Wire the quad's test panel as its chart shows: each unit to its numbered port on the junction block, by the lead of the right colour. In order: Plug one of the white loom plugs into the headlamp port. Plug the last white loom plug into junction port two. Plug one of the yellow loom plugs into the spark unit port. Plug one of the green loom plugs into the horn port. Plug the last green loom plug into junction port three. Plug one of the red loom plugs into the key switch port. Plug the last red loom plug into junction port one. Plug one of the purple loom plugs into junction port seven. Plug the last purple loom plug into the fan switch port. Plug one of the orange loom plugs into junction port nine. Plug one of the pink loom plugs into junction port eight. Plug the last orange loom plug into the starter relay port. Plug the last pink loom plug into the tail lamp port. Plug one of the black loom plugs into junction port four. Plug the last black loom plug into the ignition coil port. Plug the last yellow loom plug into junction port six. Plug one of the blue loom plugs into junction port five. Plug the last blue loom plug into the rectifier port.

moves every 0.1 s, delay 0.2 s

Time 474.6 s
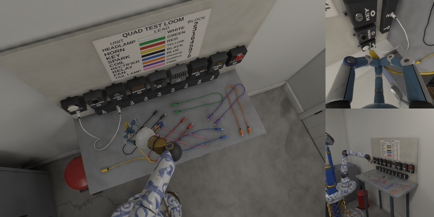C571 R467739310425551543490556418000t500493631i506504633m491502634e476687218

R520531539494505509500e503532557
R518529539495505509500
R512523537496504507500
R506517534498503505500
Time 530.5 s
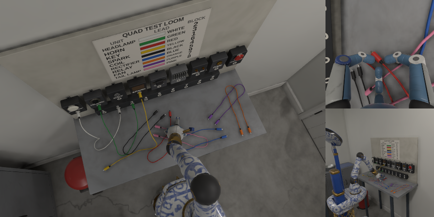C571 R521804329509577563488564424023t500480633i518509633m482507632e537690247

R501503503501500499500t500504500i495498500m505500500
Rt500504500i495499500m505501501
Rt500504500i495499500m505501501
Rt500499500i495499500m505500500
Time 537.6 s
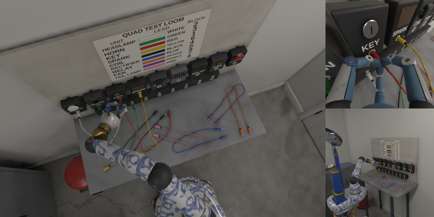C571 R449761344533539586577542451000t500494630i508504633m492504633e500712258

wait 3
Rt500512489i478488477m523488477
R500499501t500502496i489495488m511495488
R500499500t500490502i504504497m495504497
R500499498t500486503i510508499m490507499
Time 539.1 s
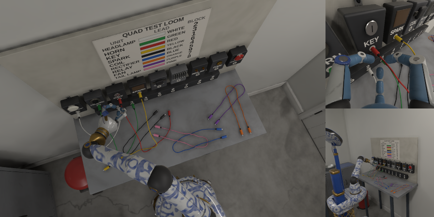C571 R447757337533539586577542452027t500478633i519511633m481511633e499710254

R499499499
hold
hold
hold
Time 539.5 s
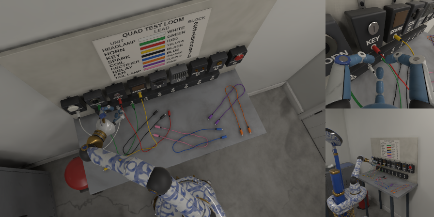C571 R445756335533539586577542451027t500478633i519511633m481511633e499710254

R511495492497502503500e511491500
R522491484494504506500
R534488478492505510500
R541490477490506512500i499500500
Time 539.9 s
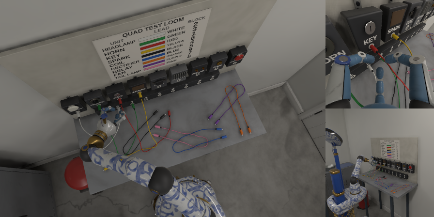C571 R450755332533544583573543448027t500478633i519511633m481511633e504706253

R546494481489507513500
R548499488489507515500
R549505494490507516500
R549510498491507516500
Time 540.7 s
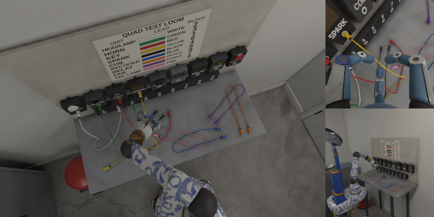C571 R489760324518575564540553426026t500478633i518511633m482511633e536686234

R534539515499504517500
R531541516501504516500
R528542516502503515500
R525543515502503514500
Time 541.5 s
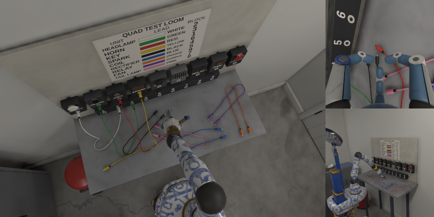C571 R512794335493577563509563423026t500478633i518511633m482511633e539688243

hold
hold
hold
R499502509
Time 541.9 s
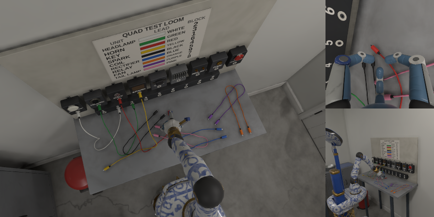C571 R512797335493577564509564424026t500478633i518511633m482511633e539689245

R497505518500499500500
R496509520
R497510516501499500500
R498511509
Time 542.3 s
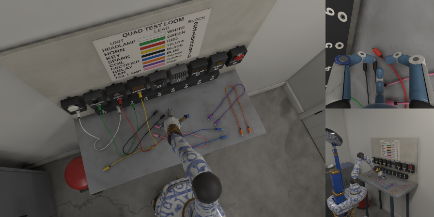C571 R511799341492577563509564424026t500478633i518511633m482511633e538691251

R500512503
R500510501
R499507500
hold
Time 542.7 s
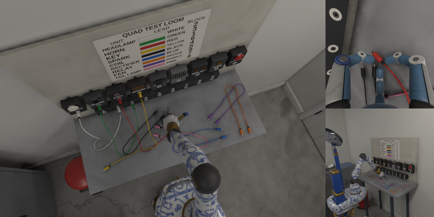C571 R511804344492576564510564424026t500478633i518510633m482510632e539694256

Ri501501501
Ri501502501m500503501
Ri501503501
Rt500503500i498501501m502502501
R500503502t500506500i496500501m504500501
R500503503
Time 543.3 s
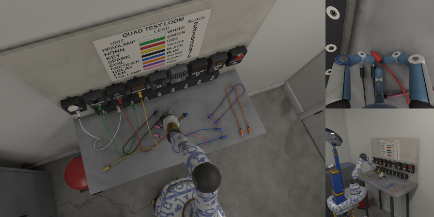C571 R511804343492577564510564424024t500479633i518508632m482508632e540694256

Rt500505499i495499500m505500500
Rt500504499i495499500m505500500
Rt500504499i495499500m505500500
Rt500504500i495499500m505500501
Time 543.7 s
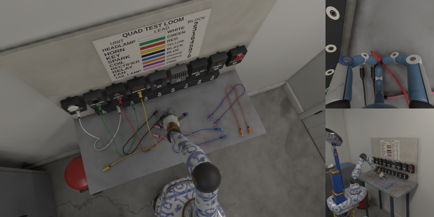C571 R511805344492577564510564424013t500486632i514506632m486506632e540694257

Rt500499500i495499500m505500500
R500501501i499501500m505499500
R499494501m505498500
R500486501500500499500t500504499i495498497m505498497
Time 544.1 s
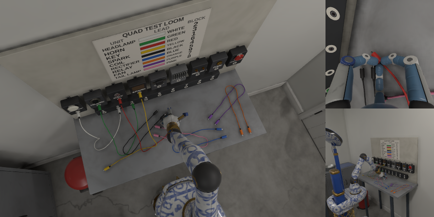C571 R511805344492576564509564424007t500487632i510504633m491504632e540694257

R501479500t500505498i493497496m505498496
R500476500t500505498i492496495m505498495
R499482500t500505497i491496494m507497494
R499490500i491495494m508497494
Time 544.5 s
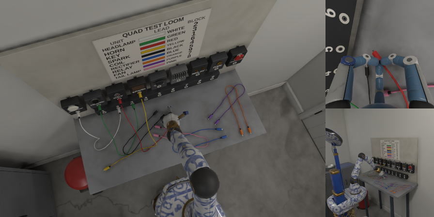C571 R511797344492576564510564424004t500489631i510505633m491504633e537691250

Rt500503499i491496494m509497494
Rt500503499i490496493m510497493
Rt500504498i489495492m511496492
Ri488495492m512496492
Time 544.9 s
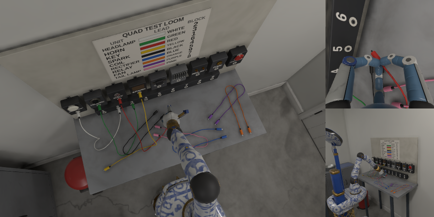C571 R510794344492576564510565424002t500492630i509503632m491503632e537690248

R501498499t500505497i488494491m512495491
R502487495501501500500i487494490m513495490
R503475491502503501500t500506497i486494490m514494490
R505465488503504501500i486493489m515494489
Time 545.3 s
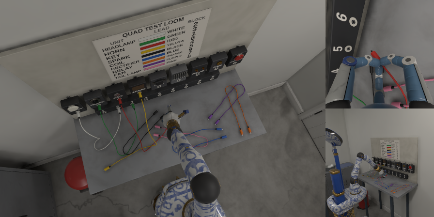C571 R511792343493576565510565425001t500493630i509503632m491503633e538689246

R505461487503504500500t500507496i485493488m516494488
R506460485504504500500t500508495i484492487m517493487
R505460485504504500500i483492486m517492486
R505459486504505500500t500509494i482491485m518492485
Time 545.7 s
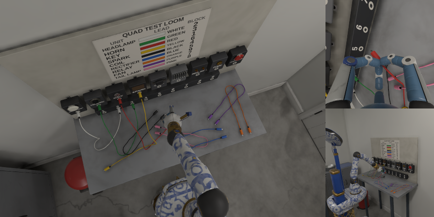C571 R513775338496572569505569428001t500493630i509503633m491503633e542685232

R505459487503505500500i482491484m519492484
R505459487503504500500t500510493i481491483m519491483
R505459486504504500500
R506459486504505500500t500511492i480490481m521490481
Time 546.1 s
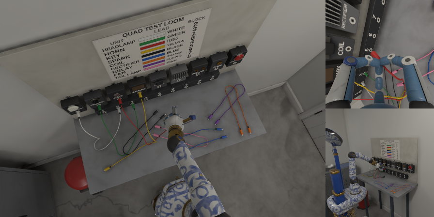C571 R516757332500568573500573432001t500493630i508503633m491503633e545683217

R506459487504505500500
R505459487504505500500t500512491i479489480m522490480
R505458487504505500500
R505459487503504499500i477488478m523489478
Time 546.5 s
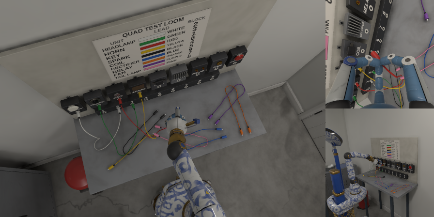C571 R518739326506563577495578437001t500493630i508504633m491503634e547683204

R505459487503504499500t500513490m523489477
R506459486504505499500
R505459486504505499500i476487476m524488476
R505459487504505499500t500514489i475487475m525488475
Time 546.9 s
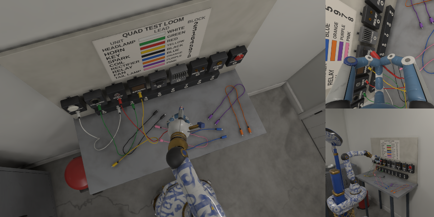C571 R521720320511559580492581442000t500494630i508504633m491503634e550685196

R505460488504504499500
R505462488504504499500
R504468490503504499500
R503480494
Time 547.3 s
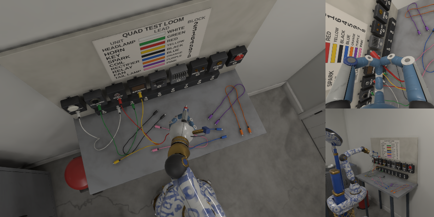C571 R523703314517554583489584448000t500494630i508503634m491503634e551686192

R502491497501501500500
R501496499
hold
hold
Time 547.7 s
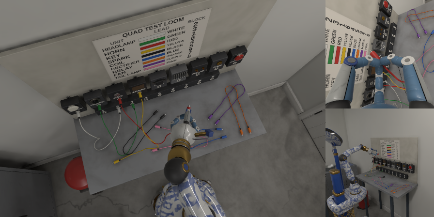C571 R524697312519552583488585449000t500494630i508504634m491503634e551686191

hold
hold
hold
hold
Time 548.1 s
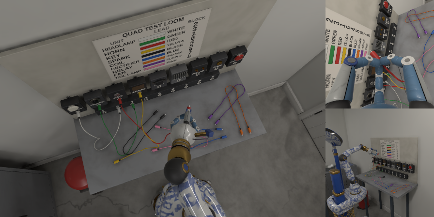C571 R524697312519552583488585449000t500494630i508504634m491503634e551686191

hold
R487502499500499500500
R472504498499497500500
R460506497498496500500
R454508497497495501500
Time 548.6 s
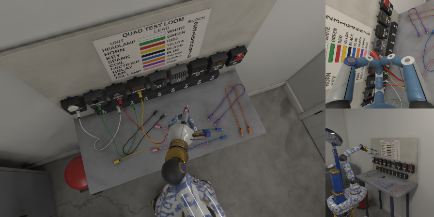C571 R518698311517552583489585449000t500494630i508504634m491503634e550685193

R451510497497494501500
R450512497498494500500
R450514497498493500500
R451516497497493501500
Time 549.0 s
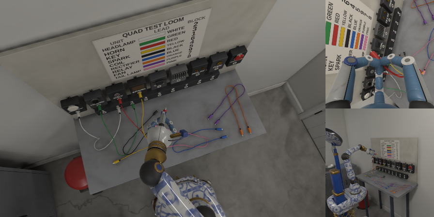C571 R497702310511556582493583445000t500494630i508504634m491503634e547683202

R452519497497494501500
R453522498498494500500
R455526499498493500500
R458529499497494501500
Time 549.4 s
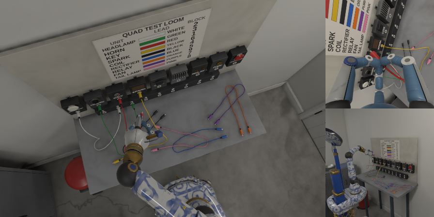C571 R475711308503559581498581441000t500494630i508504634m491503634e541683214

R461532498497494501500
R463535498498493500500
R466538499498493500500
R468541499497494500500
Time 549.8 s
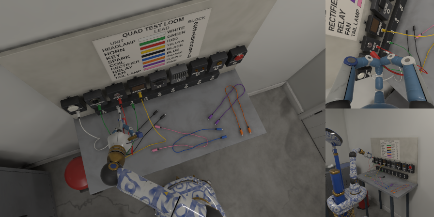C571 R457725307496562578503578438000t500494630i508504634m491503634e535684226

R472543498497494500500
R476545498498494500500e487508521
R480546497498494500500e488509520
R483548497497493500500
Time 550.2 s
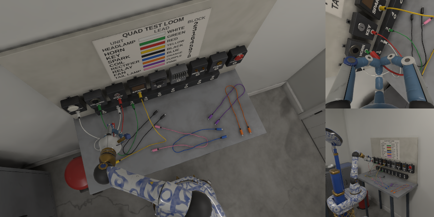C571 R444744306490565575509576435000t500494630i508504634m491503634e527688237

R486549496497493500500
R489550496497494500500
R492550495497494500500
R493550496497494500500
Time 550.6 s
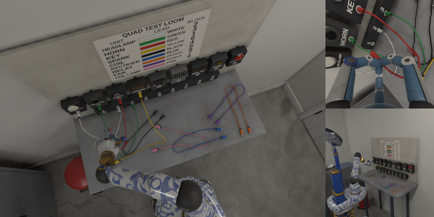C571 R437766305484568571516573433000t500494630i508504634m491503634e522692244

R492544504498495500500
R491536515498496500500
R489523526499497500500
R488511535
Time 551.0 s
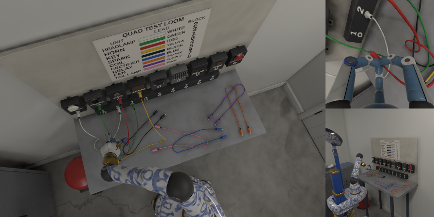C571 R434786306479571567521570432000t500494630i508504634m491503634e515698252

R488505536
R489503534e494517520
R491502531
R492502527
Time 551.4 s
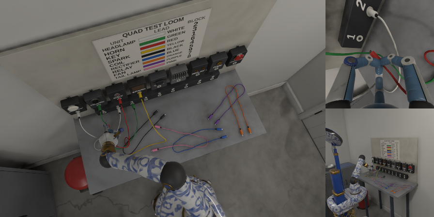C571 R428790321479571567522570432000t500494630i508504634m491503634e511706260

R495502518
R497500509
R499499503
R500499501
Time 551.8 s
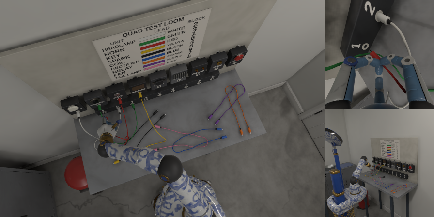C571 R426791329479571567522570432000t500494630i508504634m491503634e509711265

hold
hold
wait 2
R499499503499500500500
R498498507498499499500
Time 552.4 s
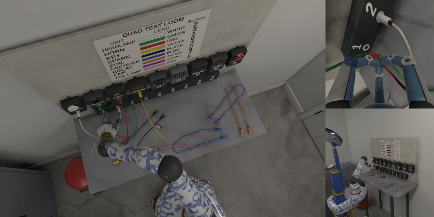C571 R426791329478571567521571432000t500494630i508504634m491503634e509711265

R498498508498499499500
R498498507
R498500506499499500500
R498501505
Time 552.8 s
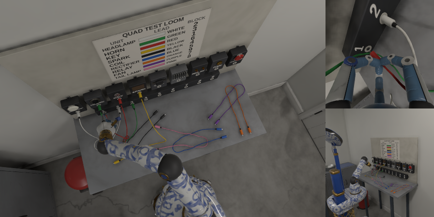C571 R425790332478573565523569431000t500494630i508504634m491503634e509712266

R498502504500500500500
R497501503
R498500503
R500500503
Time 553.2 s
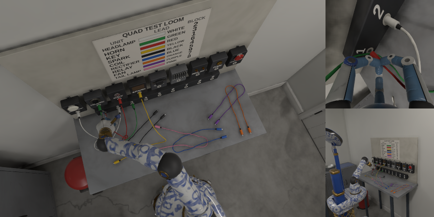C571 R424791334478573565523568431000t500494630i508504634m491503634e508714267

R500500503
hold
hold
R499500505
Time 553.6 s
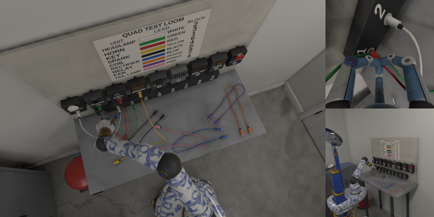C571 R424791334478573565523569431000t500494630i508504634m491503634e508714268

R498501508
R498501508
R498500508
hold
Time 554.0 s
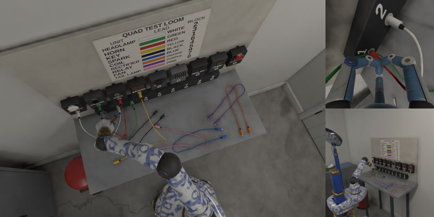C571 R423791335478573565523568431000t500495630i508505634m491504634e508715268

R498501508
R498501508
hold
R498501509
R498501508
R499501506
R500501504
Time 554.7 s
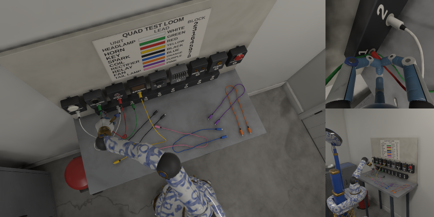C571 R423790335478573565523568431000t500496630i508506633m491505634e508715268

R500501503
R500501503
R500501503
hold
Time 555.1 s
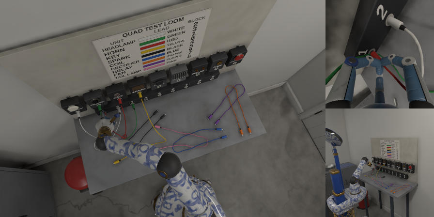C571 R423790335478573565523569431000t500495630i508505634m491504634e508715268

hold
R500500503
R501498503
R501498505
R501498506
R500498508
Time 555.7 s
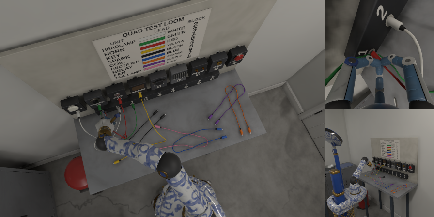C571 R423790335478573565523568431000t500495630i508505634m491504634e508714268

R499498509
R498500509
R497502509t500513489m526485474
R497503508
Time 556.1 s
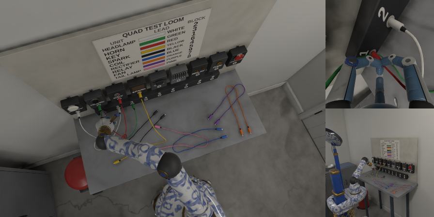C571 R423790335478573564523568431000t500496630i508506634m491505634e508715268

R496504508
R496505508
R495506508
hold
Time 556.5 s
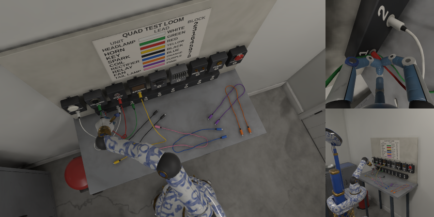C571 R423790335478573565523568431000t500496630i508506633m491505634e508715268

hold
R498502509
R499500508
R500500506
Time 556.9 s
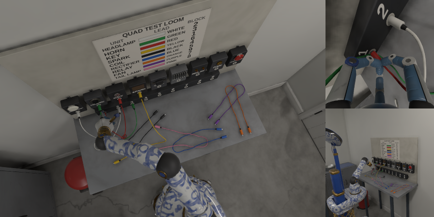C571 R423791335478573565523569431000t500496630i508506633m491505634e507716268

R500501503
R500501502
R500500502
R500500502
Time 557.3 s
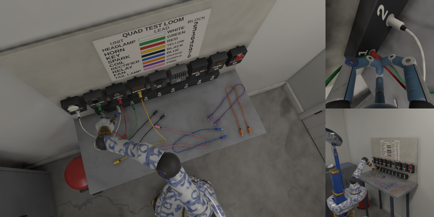C571 R423791335478573565523569431000t500496630i508505634m491504634e508715268

Ri475485474
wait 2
R502500496
R504501492
R503501490
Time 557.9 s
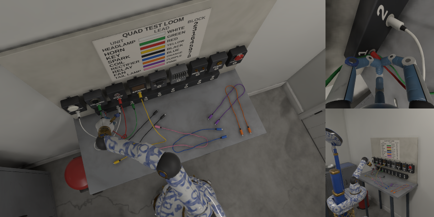C571 R423791335478573565523569431000t500495630i508504634m492503635e508714267

R502500492
R501499497t500515488m526487473
hold
hold
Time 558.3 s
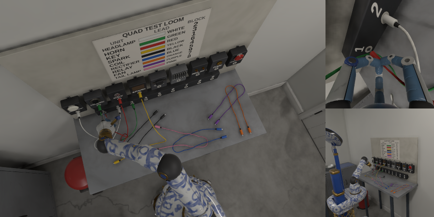C571 R424791332478573565523569431000t500495631i508504634m491503635e509712266

hold
R507500499499500500500
R514500499498500499500
R516500501
R512501502498500499500e510497504
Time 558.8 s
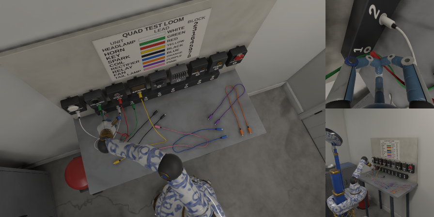C571 R427791332478574564524568430000t500495631i508504634m491503635e511711266

R503501502
R493500501
R488500499
R487500496
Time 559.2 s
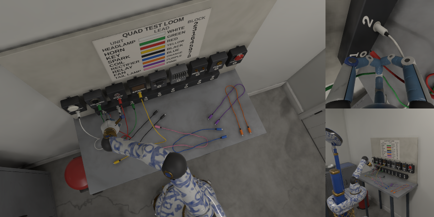C571 R429791332479575563524566429000t500495631i508504634m491503635e512711267

R489500495
R491499496
R496499498
R502500500
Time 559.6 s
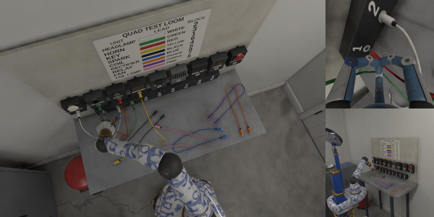C571 R424791331479575563524566429000t500495631i508504634m491503635e509713267

hold
hold
hold
R502497503500499500500
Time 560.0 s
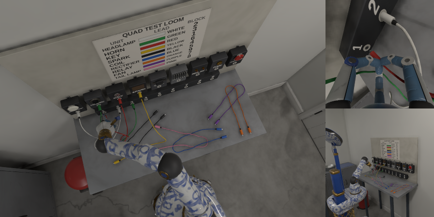C571 R424791331479575563524566429000t500495631i508504634m491503635e509713267

R504496507
R502498507
R499501505
R497502504
